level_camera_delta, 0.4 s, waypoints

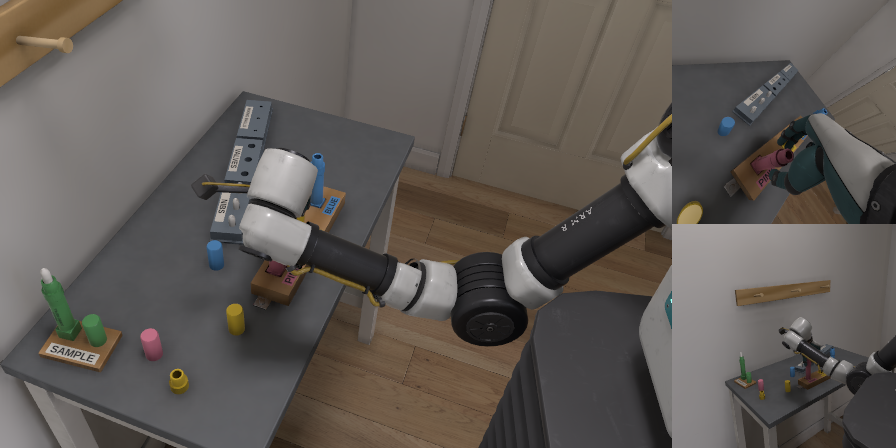R -59 713 690, 0 100 0, -5 0 100, 37, tips 15 21 124, 24 73 126, 7 73 125, -10 41 64, -21 39 59. Base. Camera 833, 4 71 71, 100 -5 0

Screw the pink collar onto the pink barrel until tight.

R501499502500405501499t500501500i500500500m500500500r500500502l500500500 B500500500
